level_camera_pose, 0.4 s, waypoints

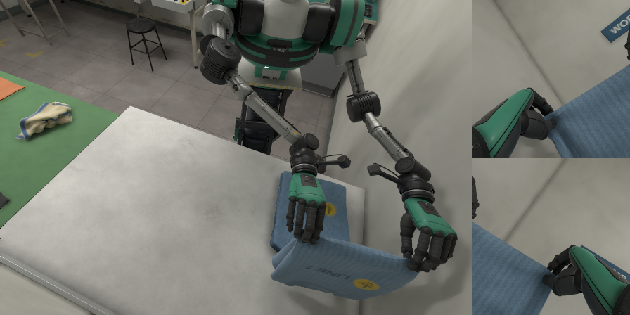R 199 488 146, -7 64 -76, -15 -76 -63, 2, tips 20 42 124, 22 61 127, 4 58 126, -12 51 122, -27 53 109. L 409 485 96, -24 64 -73, 15 77 63, 1, tips 13 -44 122, 16 -61 126, 4 -59 126, -12 -52 122, -27 -53 109. Base. Camera 856, 6 81 58, 100 -7 0
R550622287493564424485424437002t500500500i500500500m500500500r500500500l500500500 L602621274476564427515577563001t500500500i500500500m500500500r500500500l500500500 B500500500

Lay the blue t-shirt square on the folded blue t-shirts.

R550626288493565424485424437000t497513495i499487496m500493496r500501500 L603626275476565428515576564000t506472485i504522491m501511494r500500499
